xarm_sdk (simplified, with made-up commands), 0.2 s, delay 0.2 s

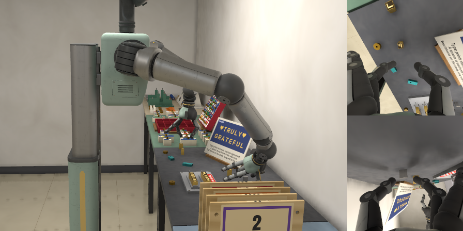R 561 -45 36, -8 73 -68, -100 -9 2, 38, tips 0 -30 145, 23 103 129, 0 26 147, -23 102 129. L 359 369 112, -5 2 -100, 94 -34 -6, 39, tips 0 29 145, 23 -99 133, 0 -27 146, -23 -101 131. Base. Camera 52 -1687 611, 11 98 -19, 99 -11 2
right.set_servo_cartesian([560.5, -44.8, 35.9, 178.4, 46.9, -85.8])
right.set_gripper_position(258)
right.move_thumb(0.0, -30.2, 145.0)
right.move_index(23.0, 102.9, 128.6)
right.move_middle(0.0, 25.8, 146.6)
right.move_ring(-23.0, 102.2, 129.1)
left.set_servo_cartesian([359.2, 368.8, 112.4, -176.7, -0.2, 70.0])
left.set_gripper_position(263)
left.move_thumb(0.0, 29.4, 144.8)
left.move_index(23.0, -98.8, 132.5)
left.move_middle(0.0, -27.4, 146.3)
left.move_ring(-23.0, -101.0, 130.7)
base.move(0.0, 0.0, 0.0)

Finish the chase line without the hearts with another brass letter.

right.set_servo_cartesian([560.5, -41.8, 69.8, 177.9, 37.8, -85.6])
right.set_gripper_position(259)
right.move_thumb(0.0, -29.4, 145.0)
right.move_index(23.0, 103.3, 128.1)
right.move_middle(0.0, 27.3, 146.6)
right.move_ring(-23.0, 102.7, 129.1)
left.set_servo_cartesian([356.9, 401.1, 102.2, -177.1, -0.4, 119.3])
left.set_gripper_position(262)
left.move_thumb(0.0, 29.0, 144.6)
left.move_index(23.0, -102.4, 129.5)
left.move_middle(0.0, -27.4, 146.5)
left.move_ring(-23.0, -103.2, 128.5)
base.move(0.1, 0.0, 0.0)
